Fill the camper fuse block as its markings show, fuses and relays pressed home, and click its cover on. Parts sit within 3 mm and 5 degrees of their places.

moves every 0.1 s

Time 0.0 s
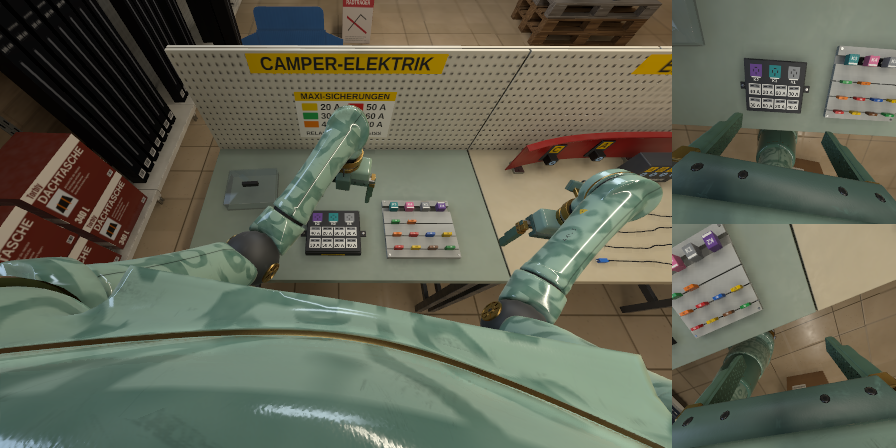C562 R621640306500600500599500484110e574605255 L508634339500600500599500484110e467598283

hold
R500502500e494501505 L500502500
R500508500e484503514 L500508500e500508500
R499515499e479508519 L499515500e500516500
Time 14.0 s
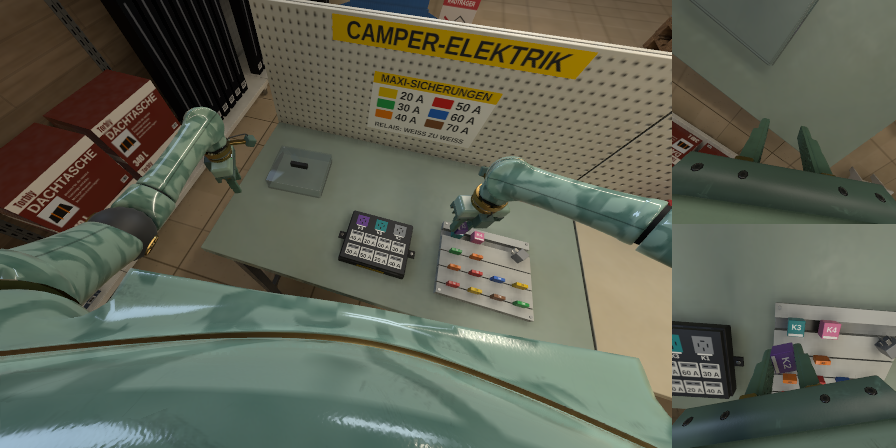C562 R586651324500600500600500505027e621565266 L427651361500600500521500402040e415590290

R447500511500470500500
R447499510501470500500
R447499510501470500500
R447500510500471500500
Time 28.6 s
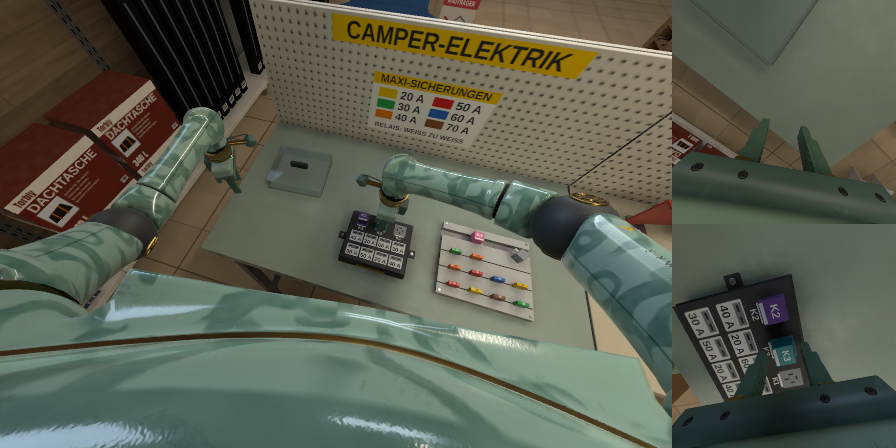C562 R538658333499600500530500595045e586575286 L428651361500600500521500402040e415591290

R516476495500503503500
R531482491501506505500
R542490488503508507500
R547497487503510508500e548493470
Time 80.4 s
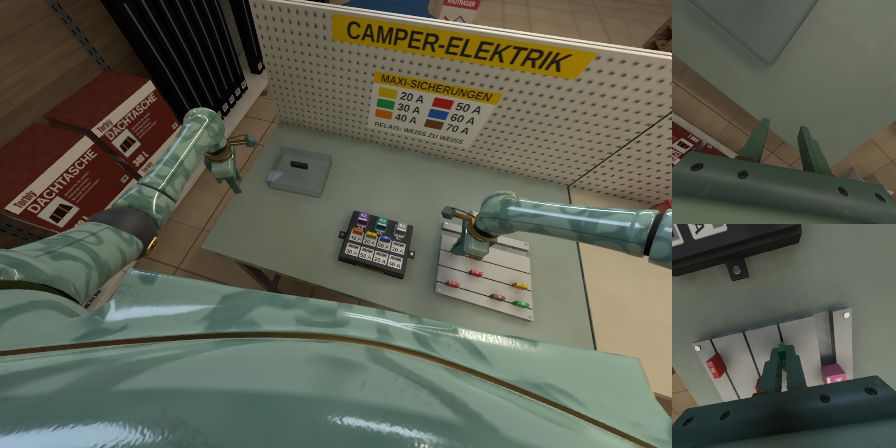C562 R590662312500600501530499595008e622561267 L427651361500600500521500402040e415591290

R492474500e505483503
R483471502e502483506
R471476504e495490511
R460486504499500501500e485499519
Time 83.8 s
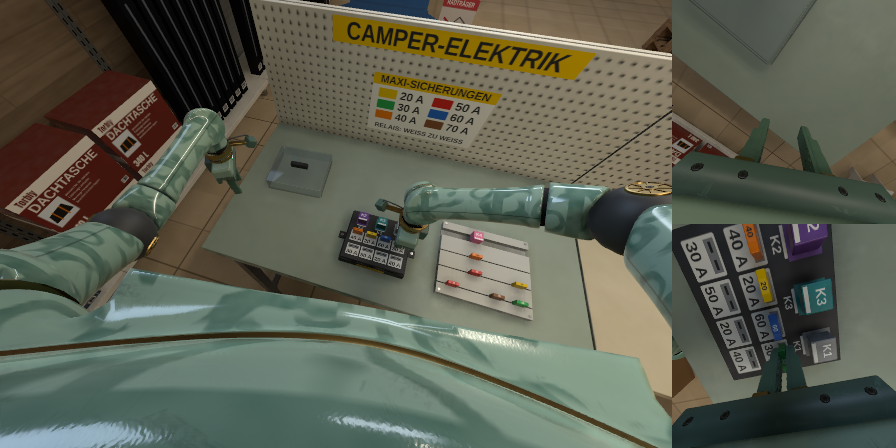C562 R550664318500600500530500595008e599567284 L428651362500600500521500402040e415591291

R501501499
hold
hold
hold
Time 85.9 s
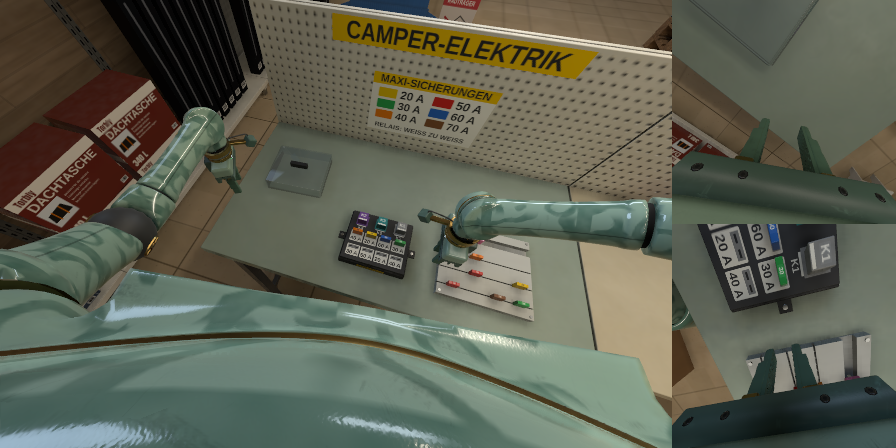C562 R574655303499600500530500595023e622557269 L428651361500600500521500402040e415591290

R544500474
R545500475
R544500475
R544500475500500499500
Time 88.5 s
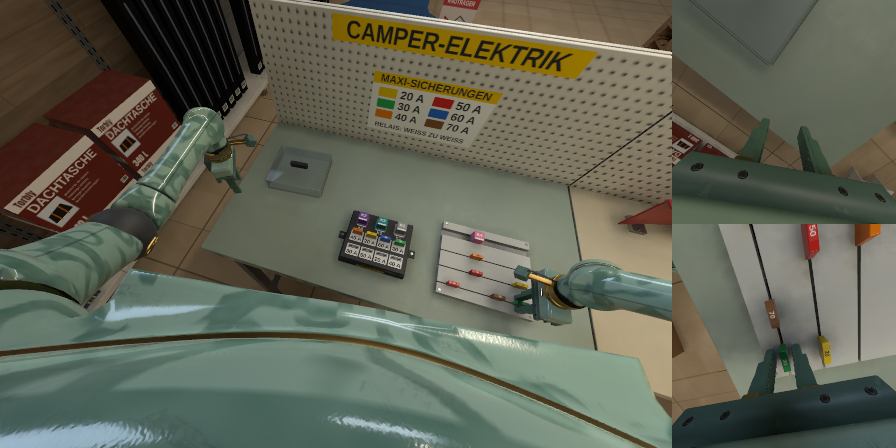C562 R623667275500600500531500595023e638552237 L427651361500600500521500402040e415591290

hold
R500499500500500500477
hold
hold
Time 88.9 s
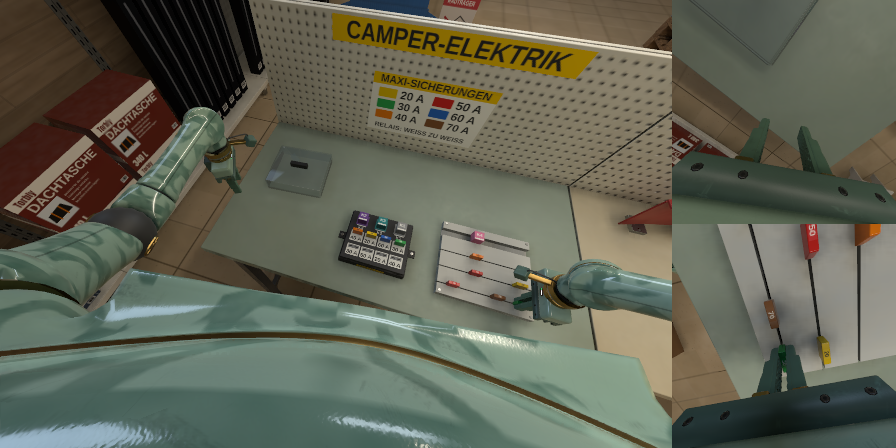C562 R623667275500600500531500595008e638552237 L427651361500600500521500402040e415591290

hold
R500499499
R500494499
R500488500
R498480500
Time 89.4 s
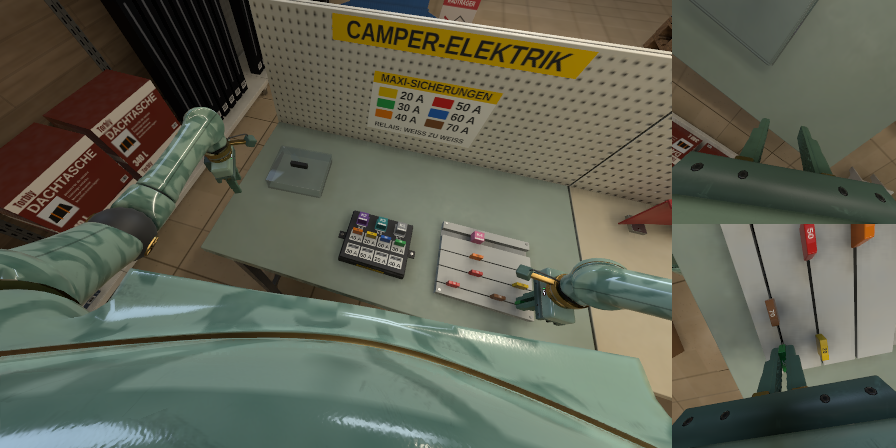C562 R623664275500600500531500595008e638550235 L427651361500600500521500402040e415591290

R495474501
R485472506
R474474510
R462483514
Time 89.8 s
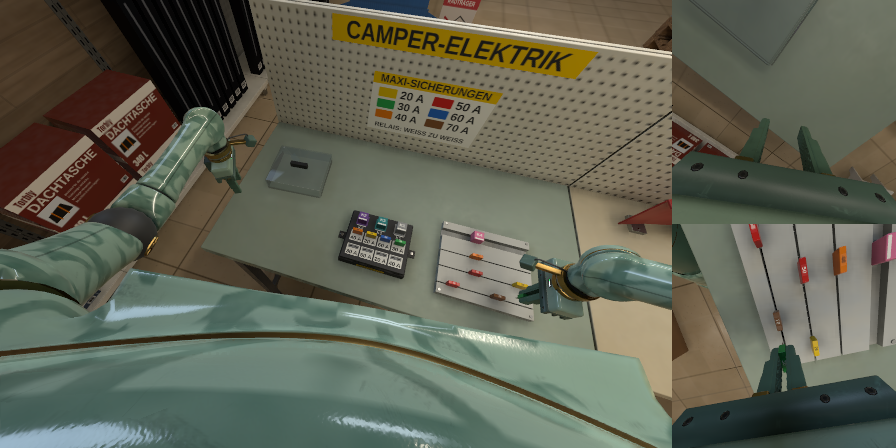C562 R617653277500600500531500595008e640546232 L427651361500600500521500402040e415591290

R454492517
R451498518e491508536
R450500519
R450500518
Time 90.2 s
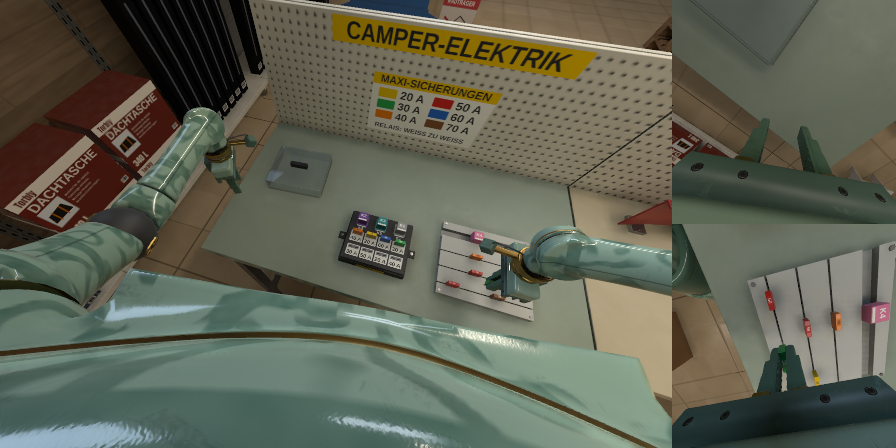C562 R596651285501600500531500595008e636550246 L427651361500600500521500402040e415591290

R450500517
R451500518500500501500
R451500518
R451500518
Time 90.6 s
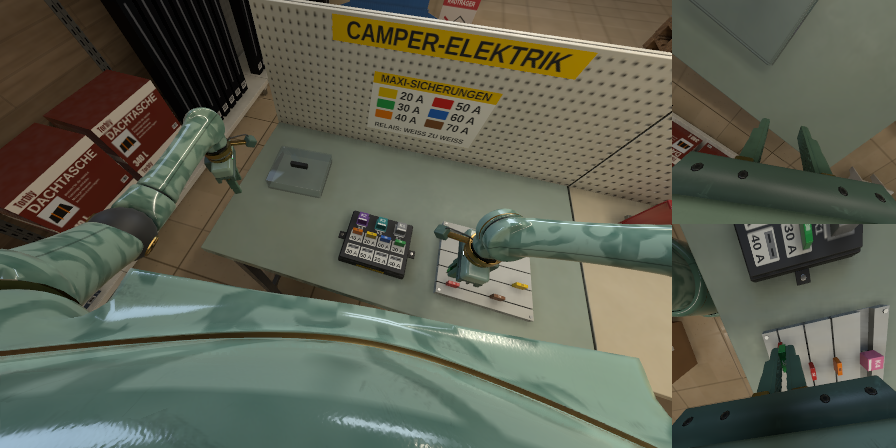C562 R575651293500600500531500595008e626556263 L427651361500600500521500402040e415591290

R450499518e467508539
R451499518500500500500
R451499518
R451500518
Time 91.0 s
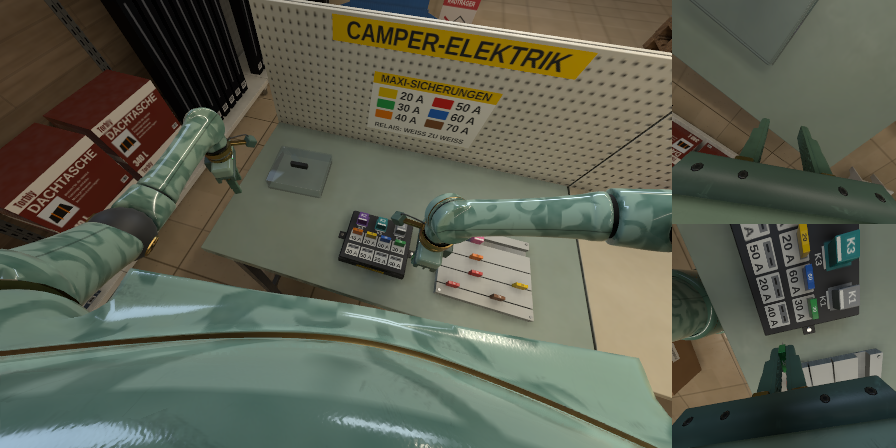C562 R553651302501600500531500595008e611560279 L428651361500600500521500402040e415591290

R451500518
R451500518
R452500518
R455501516
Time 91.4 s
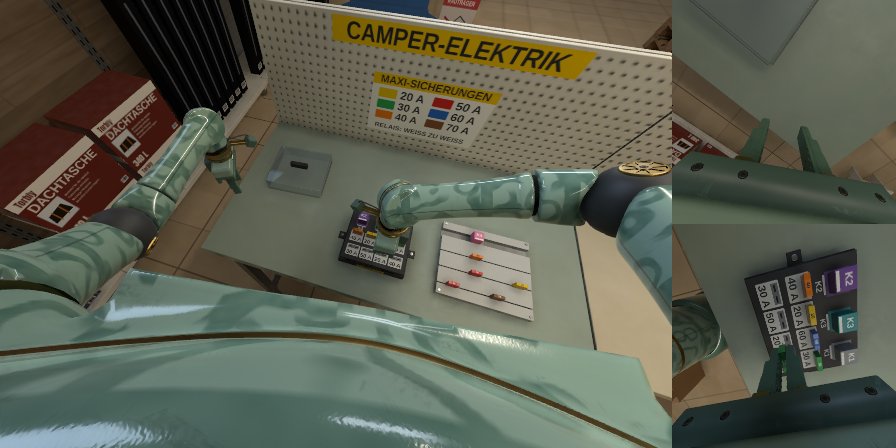C562 R532652310501600500531500595008e592564289 L428651361500600500521500402040e415591290

R460503514
R470507511
R479511508500500501500
R488513505
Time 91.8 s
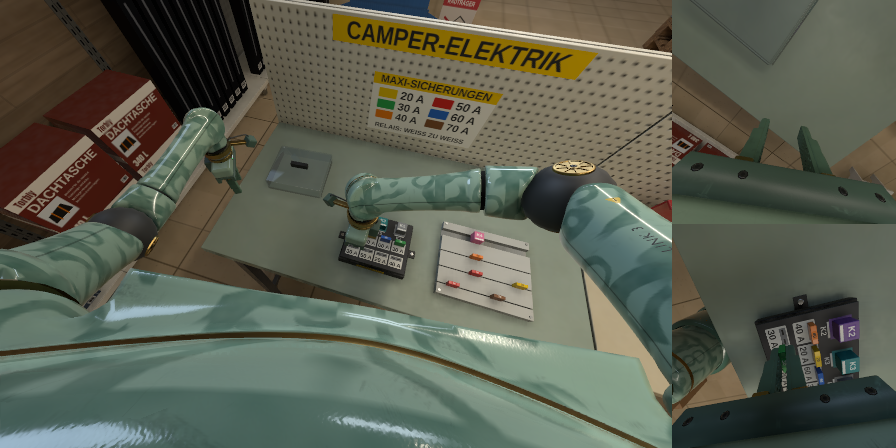C562 R518655315501600499530500595008e578568292 L428651361500600500521500402040e415591290

R495513501
R499510500
R500506500
R501503500
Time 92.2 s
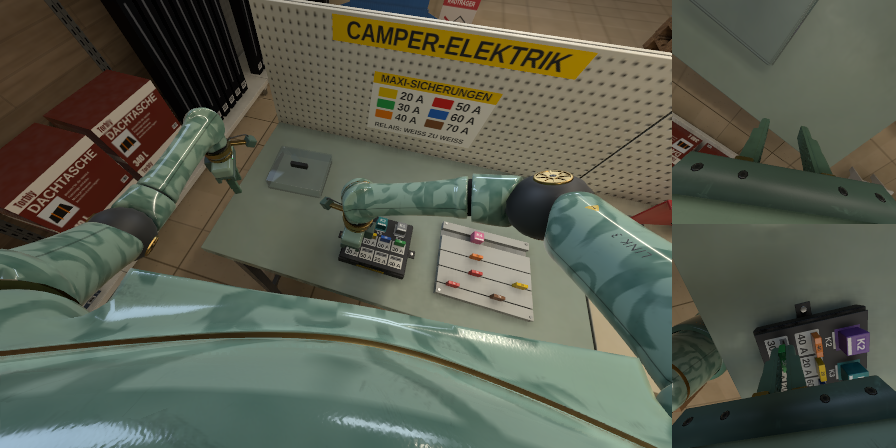C562 R516659316500600500530500595008e575571291 L428651361500600500521500402040e415591290

hold
hold
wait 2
R499499500
hold
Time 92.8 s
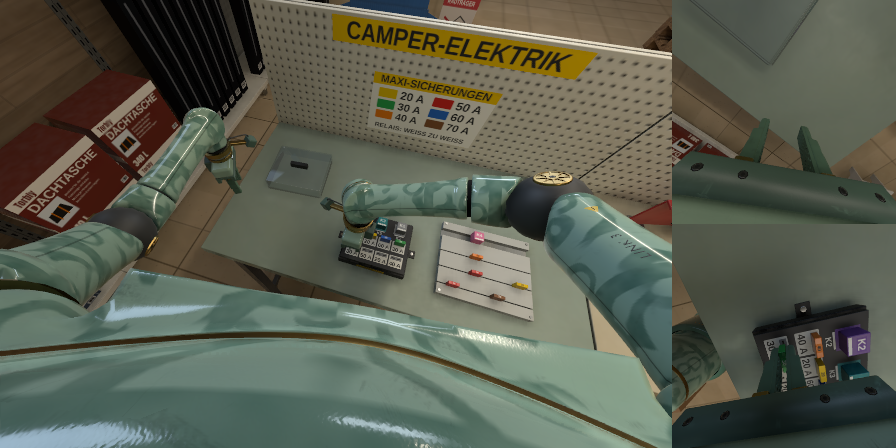C562 R516660316500600500530500595008e575571291 L428651361500600500521500402040e415591290

R499502500500499500500
R500505500
R500507499
R501509499
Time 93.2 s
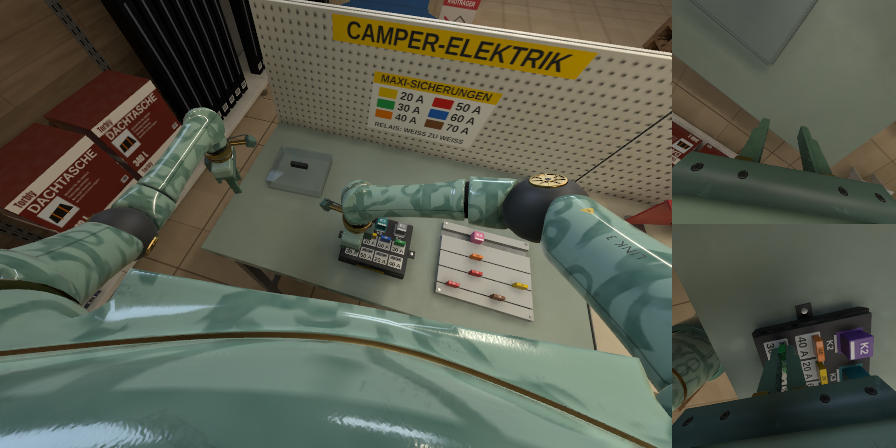C562 R516661316500600500530500596008e574572291 L428651361500600500521500402040e415591290

R501511499
R501512499
R501515499500500500500
R501515499
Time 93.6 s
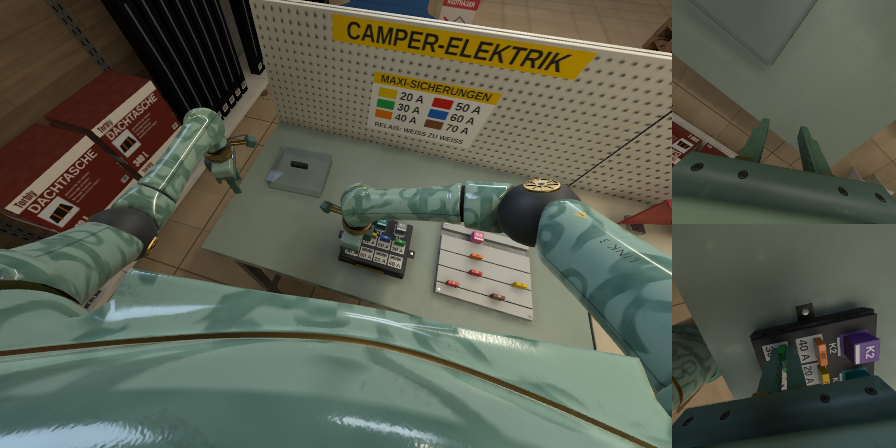C562 R516664317500600500530500596008e573573290 L427651362500600500521500402040e415591291

hold
hold
R501507499
R501501499
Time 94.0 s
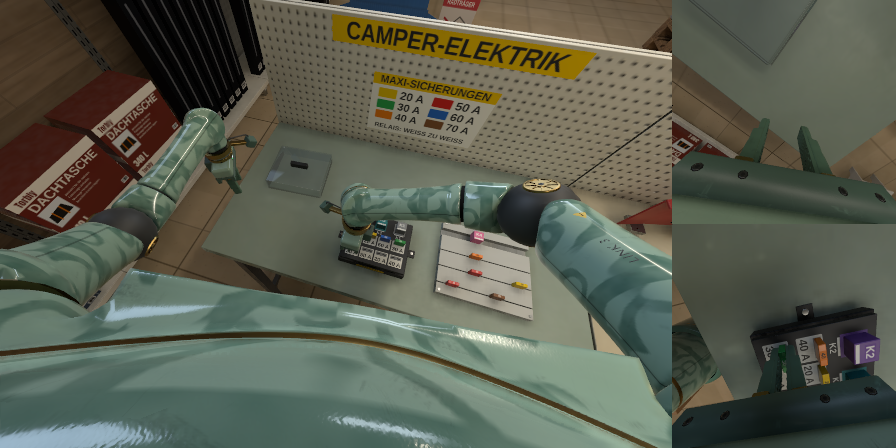C562 R516663317500600500530500595008e573573290 L428651361500600500521500402040e415591291

R501500499
hold
hold
hold
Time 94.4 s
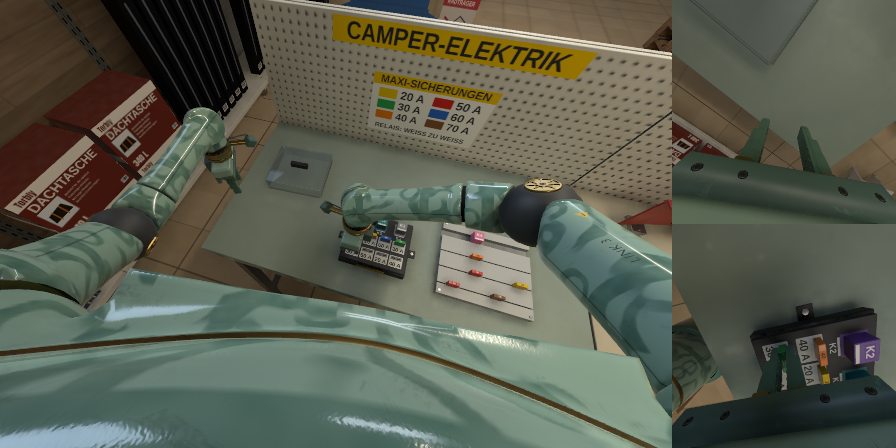C562 R516663316500600500530500595008e574573290 L428651361500600500521500402040e415591290

R501500500500500500515
hold
R500499499
hold
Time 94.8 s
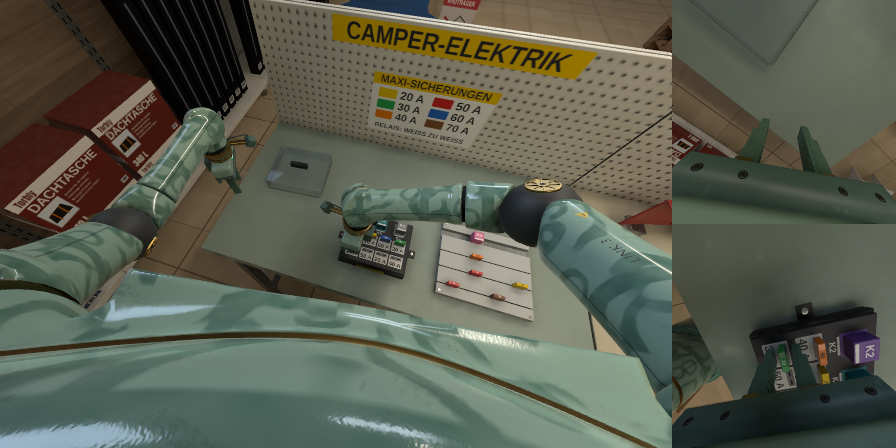C562 R516663316500600500530500595023e574573290 L427651361500600500521500402040e415591290

R500499500
R500499500
R500497500
R500493500
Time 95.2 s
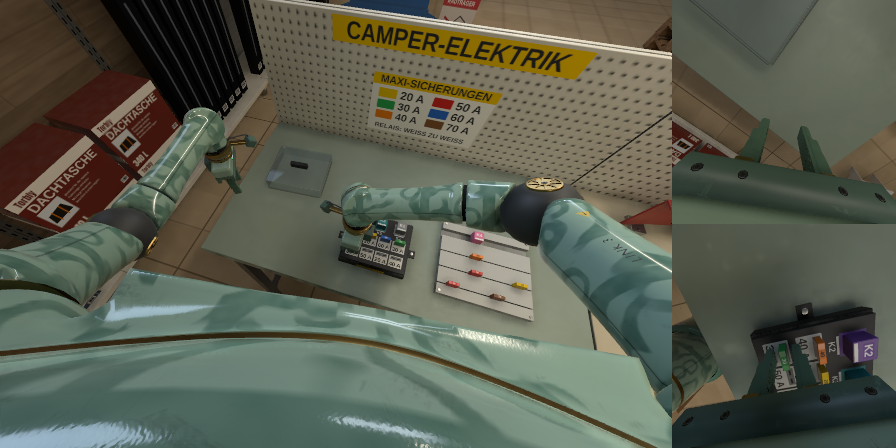C562 R516662316500600500530500595023e574573290 L427651361500600500521500402040e415591290

R501489499
R505484497
R511482495
R523487490e526486501
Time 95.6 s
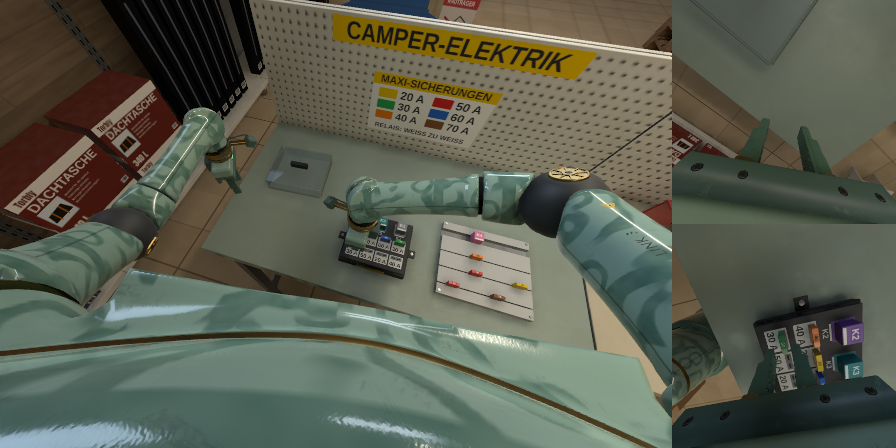C562 R520656315500600500530500595023e579569291 L428651361500600500521500402040e415591290

R535493485
R542497482
R545500481
R546500481
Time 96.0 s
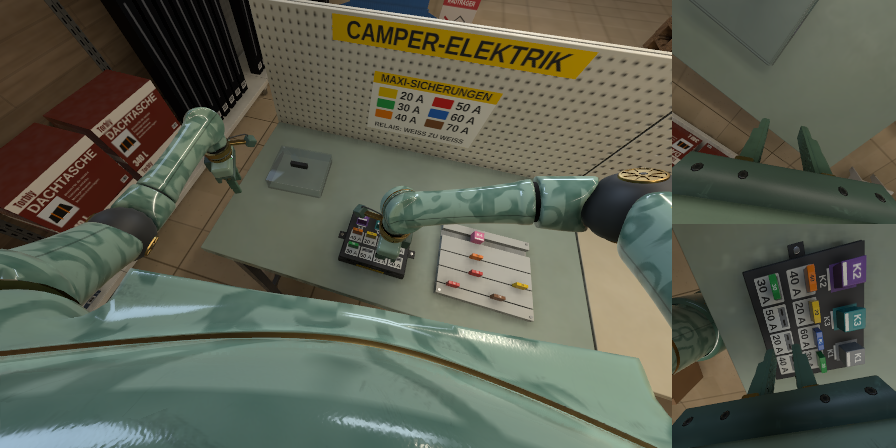C562 R538655307500600500530500595023e596565287 L427651361500600500521500402040e415591290

R546500480
R546500480
R546500480
R546500481
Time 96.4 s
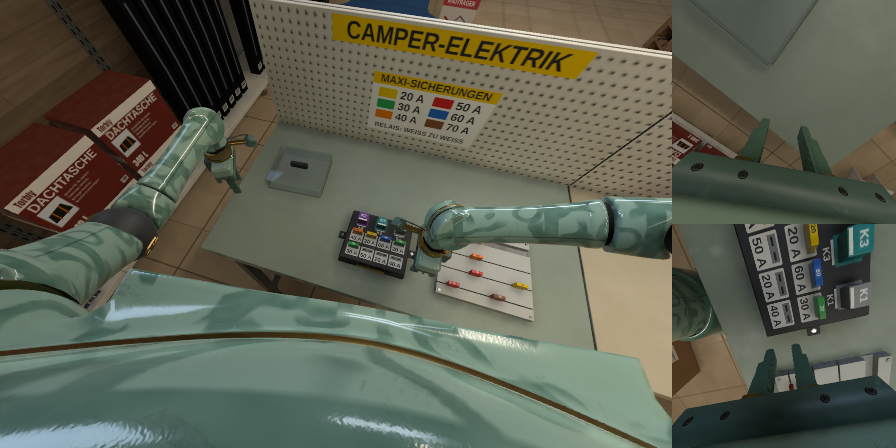C562 R558654298500600500530500595023e613562276 L427651361500600500521500402040e415591290

R546501481
R542501482
R537501484
R530503487
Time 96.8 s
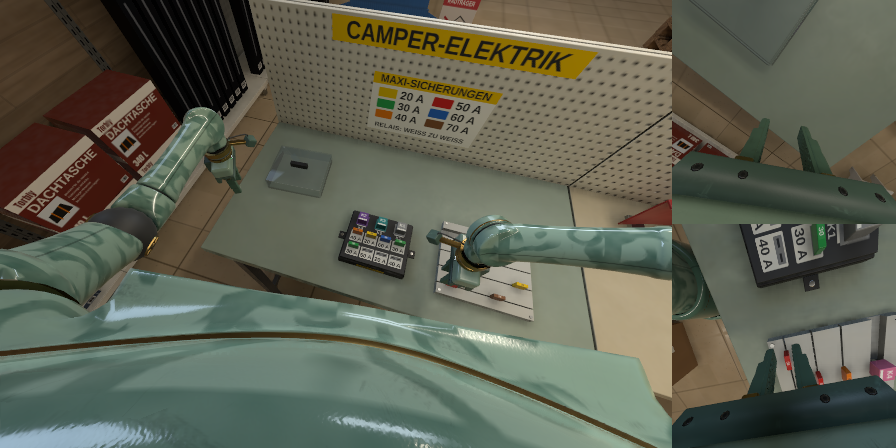C562 R576655290500600500530500595023e626558263 L427651361500600500521500402040e415591290

R524506490
R516508493
R510509496e501500497
R504508498
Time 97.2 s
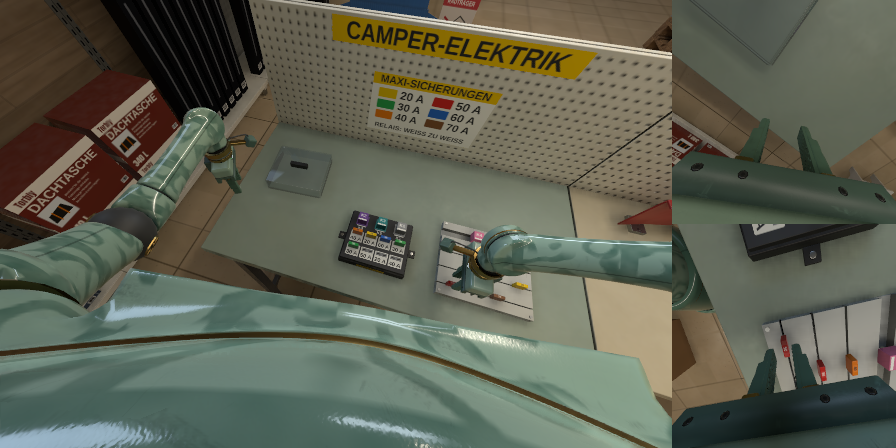C562 R582659288500600500530501595023e629558257 L427651361500600500521500402040e415591290

R500505500
R500503500
hold
hold
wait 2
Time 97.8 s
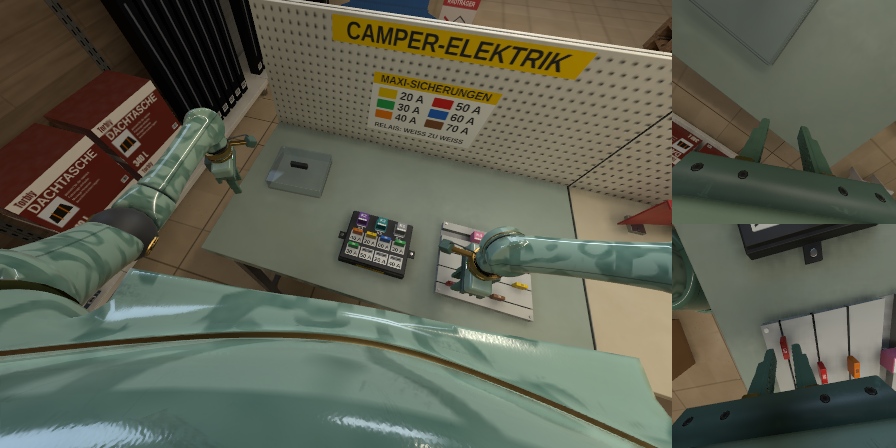C562 R582660288500600499530501595023e629558258 L427651361500600500521500402040e415591290

R500506500501501500500
R500512500
R500513500
R500512500
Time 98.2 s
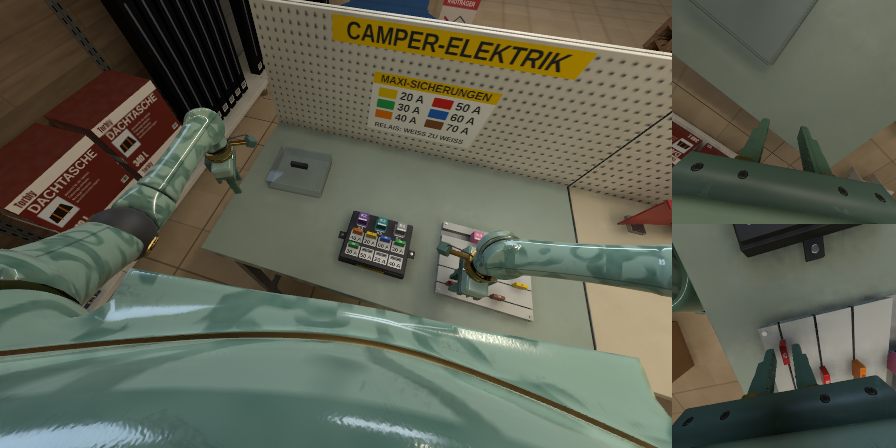C562 R582664288500600500531500595023e627561258 L427651361500600500521500402040e415591290

R500509500
R500506499
hold
hold
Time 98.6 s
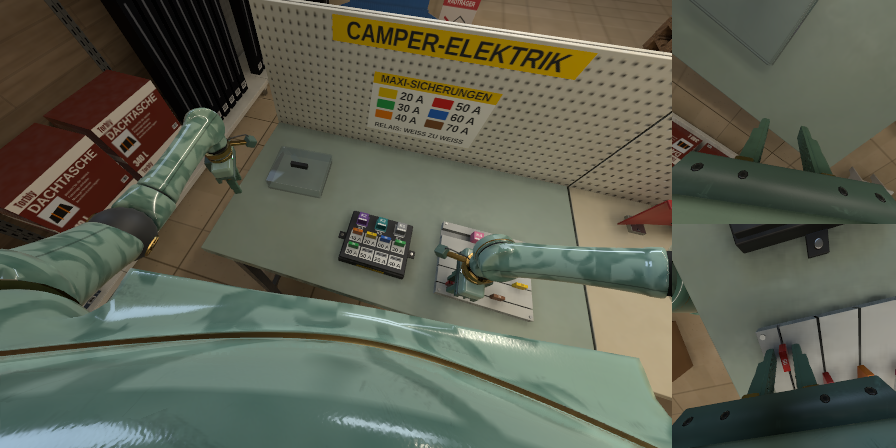C562 R582667288500600500531500595023e626563259 L427651361500600500521500402040e415591290

R500499500500500500477
hold
hold
hold
R500499500
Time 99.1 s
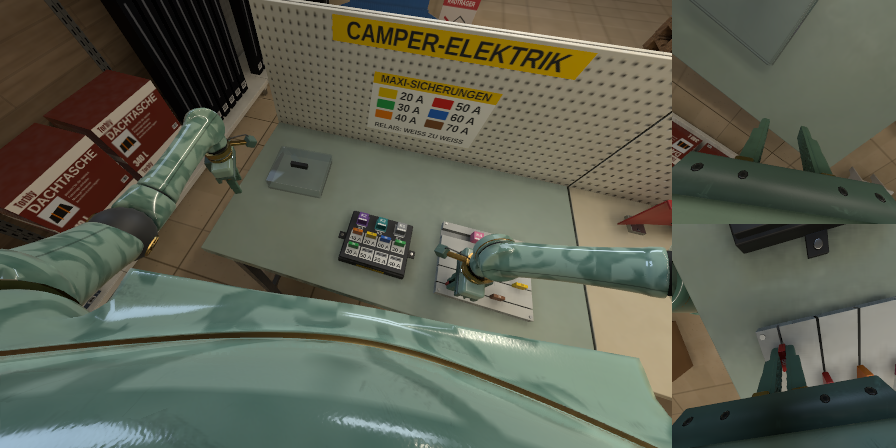C562 R582667288500600500531500595008e626563259 L427651361500600500521500402040e415591290

R500495500
R500489500
R499481500
R497476500
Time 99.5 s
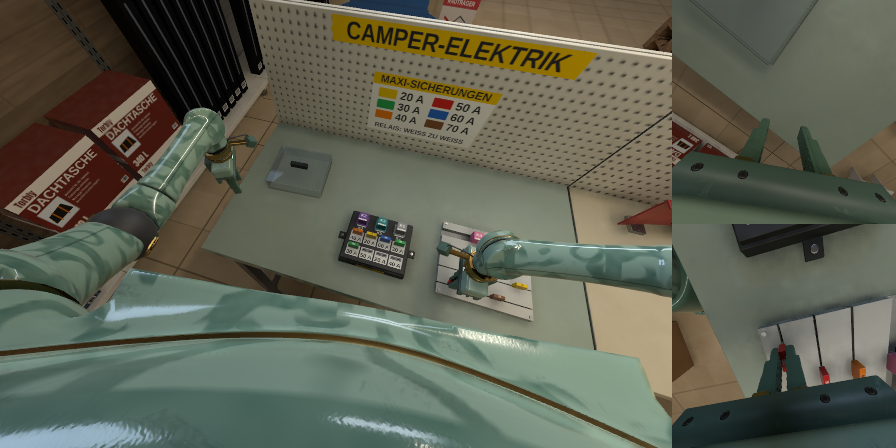C562 R582662288500600500531500595008e628560258 L427651361500600500521500402040e415591290

R489472504
R479472508
R468480513
R460489517
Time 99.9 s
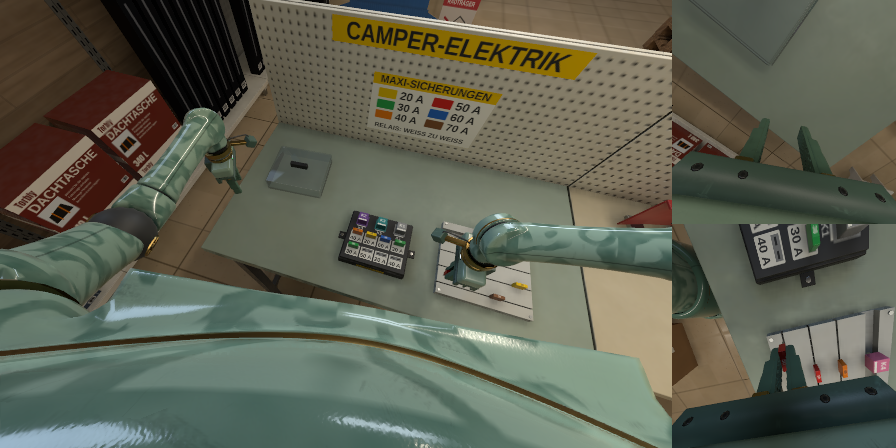C562 R573652292500600500531500595008e626557263 L427651361500600500521500402040e415591290

R456496519e471505537
R455499520
R456499519
R455499519
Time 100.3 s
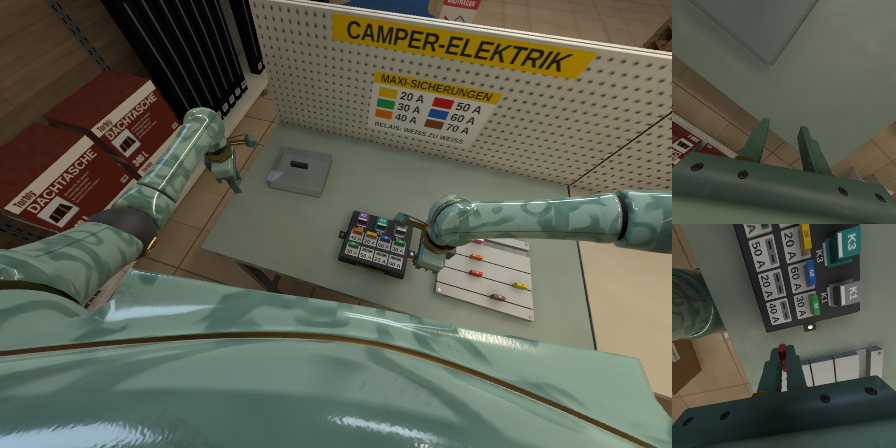C562 R554650301500600500531500595008e613559278 L428651361500600500521500402040e415591290

R456500518
R456500518
R460501517
R464504515
